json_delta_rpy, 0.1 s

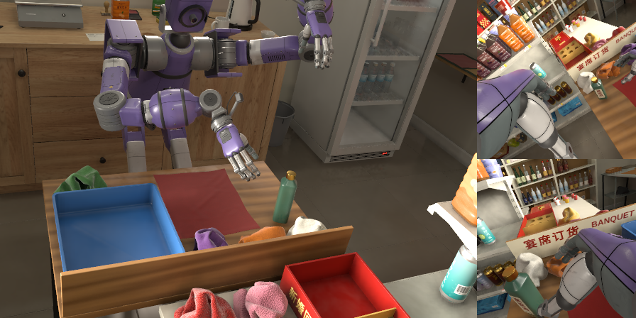R 631 87 179, 31 67 -67, 91 -41 0, 80, tips 15 0 124, 21 94 126, 4 95 125, -12 95 122. L 447 312 435, 0 0 -100, -100 0 0, 96, tips 15 12 123, 21 -106 124, 4 -106 125, -13 -107 122. Base. Camera 1686 -533 927, -75 40 -52, 38 91 16

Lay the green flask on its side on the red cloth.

{"right": {"position": {"x": 5.3, "y": 10.4, "z": -15.1}, "rotation": {"roll": 1.5, "pitch": -0.7, "yaw": -0.9}}}
